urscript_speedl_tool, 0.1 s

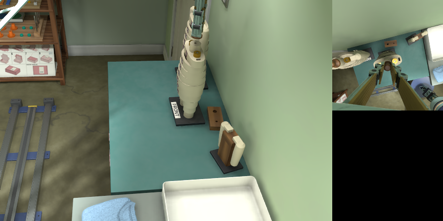R 151 619 1136, 1 100 0, -25 0 -97, 24. Base. Camera 1010, 4 66 75, 100 -7 0

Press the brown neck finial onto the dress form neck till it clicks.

speedl(in_tool([0.000, 0.000, 0.000, 0.00, 0.00, 0.00]), a=5)
rq_move(239)
set_base([0.000, 0.000, 0.00])
